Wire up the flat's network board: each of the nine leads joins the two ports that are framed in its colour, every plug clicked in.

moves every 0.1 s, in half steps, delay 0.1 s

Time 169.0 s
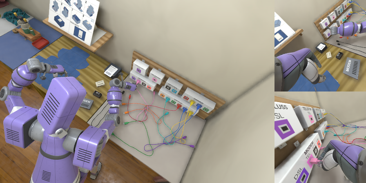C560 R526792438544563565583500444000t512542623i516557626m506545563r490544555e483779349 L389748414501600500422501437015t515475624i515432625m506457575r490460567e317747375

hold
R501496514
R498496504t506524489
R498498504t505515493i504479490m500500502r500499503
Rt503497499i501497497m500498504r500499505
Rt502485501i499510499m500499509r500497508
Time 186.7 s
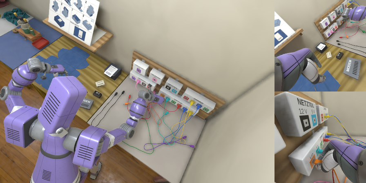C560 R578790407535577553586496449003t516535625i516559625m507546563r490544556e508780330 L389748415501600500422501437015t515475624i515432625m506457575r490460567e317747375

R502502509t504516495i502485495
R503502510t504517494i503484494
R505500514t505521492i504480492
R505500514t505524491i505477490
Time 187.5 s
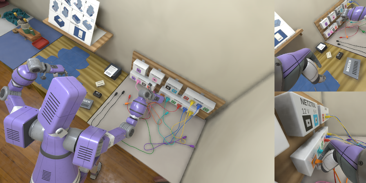C560 R579790409535577553586496449003t516535625i516560625m507546562r490544556e508778332 L389748414501600500422501437015t515475624i515432625m506457575r490460567e317747375

R502502509
hold
hold
R503502508e506496498
R504502505
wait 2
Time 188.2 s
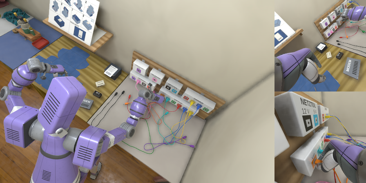C560 R579790409535577553586496449003t516535625i516559625m507546562r490544556e509778331 L389748414501600500422501437015t515475624i515432625m506457575r490460567e317747375

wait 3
R506504505
hold
Rt508533484
R505502504
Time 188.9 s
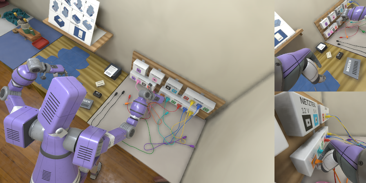C560 R579790409535577553586496449003t516535625i516559625m507546562r490544556e509778331 L389748414501600500422501437015t515475624i515432625m506457575r490460567e317747375

hold
hold
hold
R508502507
R509502508
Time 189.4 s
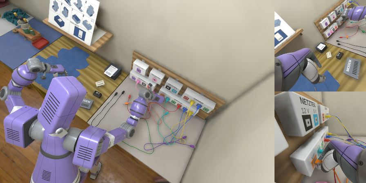C560 R579790409535577553586496449003t516535625i516559625m507546562r490544556e509778331 L389748414501600500422501437015t515475624i515432625m506457575r490460567e317747375

R510500510
R508502511
R507502510
hold
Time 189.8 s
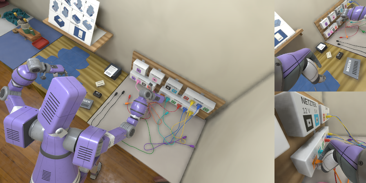C560 R580790409535577553586496449003t515535624i516559625m507546562r490544556e509777332 L389748414501600500422501437015t515475624i515432625m506457575r490460567e317747375

hold
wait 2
R506502508
R508502511
Rt510533484
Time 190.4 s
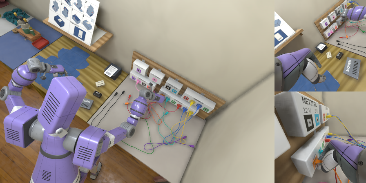C560 R580790410535577553586496449003t515535624i516559625m507546562r490544556e509777332 L389748414501600500422501437015t515475624i515432625m506457575r490460567e317747375

hold
R504502502
R502502499t508526489i504477490
R502502499t502509497i501492497
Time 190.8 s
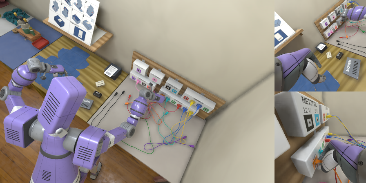C560 R580790409535577553586496449003t516535625i517559625m507546562r490544556e509777332 L389748414501600500422501437015t515475624i515432625m506457575r490460567e317747375

Rt499500500i499500500
Rt498499500i499501500
Rt499499500i499502500
Rt500499500i500502500
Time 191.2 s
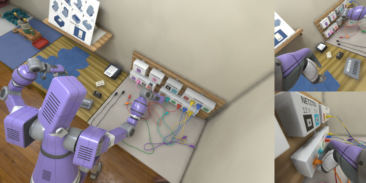C560 R580790409535577553586496449006t515532625i516561625m507546562r490544556e509777332 L389748414501600500422501437015t515475624i515432625m506457575r490460567e317747375

R500500500t500494499i499506499m500500502r500499502
Rt500491499i499507500m500497504r500498505
Rt500494499i499505500m500499504r500497506
Rt500498500m499498508r500498507
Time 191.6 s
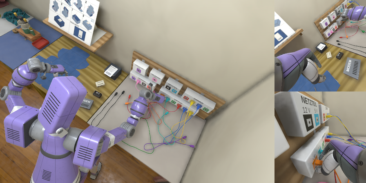C560 R580790409535577553586496449016t515524624i515568625m507544566r490541560e509777332 L389748414501600500422501437015t515475624i515432625m506457575r490460567e317747375

Rm499500506r500499505
Rm500500502
R499498498m500500502r500500502
R491488484m500500502
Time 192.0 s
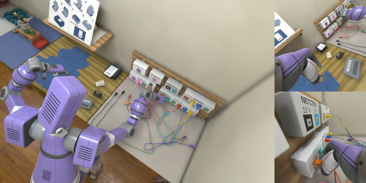C560 R580790409535577553586496449016t515525624i515569625m507543570r490540565e509777332 L389748414501600500422501437015t515475624i515432625m506457575r490460567e317747375

R480476467
R468466444501498502500m500500502
R459462428m500501502
R447466420500494503500e503532430
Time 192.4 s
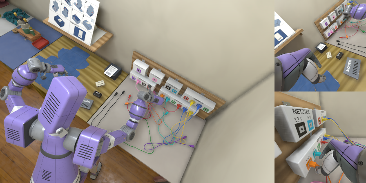C560 R574784399534577554586497450016t515525624i515569625m506543573r490540566e509783323 L389748414501600500422500437015t515475624i515432625m506457575r490460567e317747375

R440474420498490501500e500530427
R431488424496486501500e495530426
R424498429492482503500e487528430
R419512438489480506500e482526433
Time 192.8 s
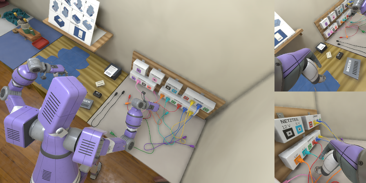C560 R560781383528578555591496458016t515525624i515569625m506544574r490540566e508789308 L389748414501600500422500437015t515475624i515432625m506457575r490460567e317747375

R419526446488480507500e480524437
R421542452485480506500
R426552458483480508500
R440560467484484509500
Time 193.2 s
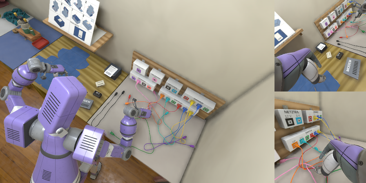C560 R545787374519584552595497470016t515525624i515569625m506544574r490540566e505793298 L389748414501600500422500437015t515475624i515432625m506457575r490460567e317747375

R456562478487488510500
R474556492493494508500
R487544500495496504500
R497526502
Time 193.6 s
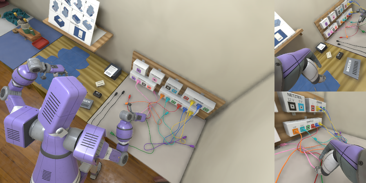C560 R537800370511588546597500478016t515525624i515569625m506544574r490540566e498797289 L389748414501600500422501437015t515475624i515432625m506457575r490460567e317747375

hold
hold
hold
hold
R507504512
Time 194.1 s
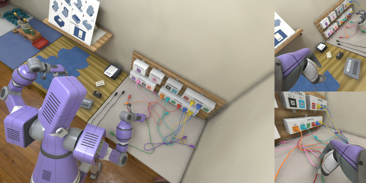C560 R537801370510588546598500478016t515525624i515569625m506544574r490540566e498797288 L389748414501600500422501437015t515475624i515432625m506457575r490460567e317747375

R511508524e509496518
R514516532e508496521
R514522532e503498520
R509528526e496502515
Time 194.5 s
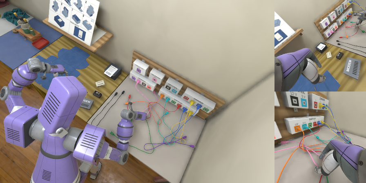C560 R539804376510588546598500478016t515525624i515569625m506544574r490540566e499796293 L389748414501600500422501437015t515475624i515432625m506457575r490460567e317747375

R506526518t500502500i500498500e496502508
R504520509t500504500i500496500
R502512506t500504500
Rt500504500i500496500
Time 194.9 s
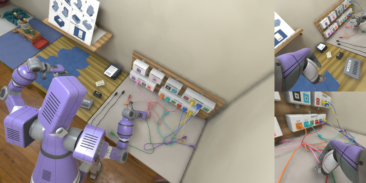C560 R540808378510588546598500478013t515527624i515566625m506544574r490540566e498797294 L389748414501600500422501437015t515475624i515432625m506457575r490460567e317747375

Rt500504500i500496500
R500500500i501496500
Rt500503500i501496500
Rt500504500i501496500
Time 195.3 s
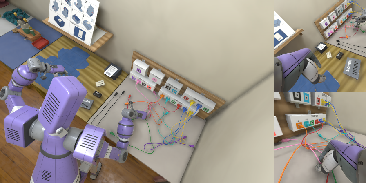C560 R540808379510588546598500478006t515532624i516562625m506544574r490540566e498797294 L389748414501600500422501437015t515475624i515432625m506457575r490460567e317747375

Ri500496500
Rt500504500i500496500
Rt500504500i500496500
Rt500504500i501495500
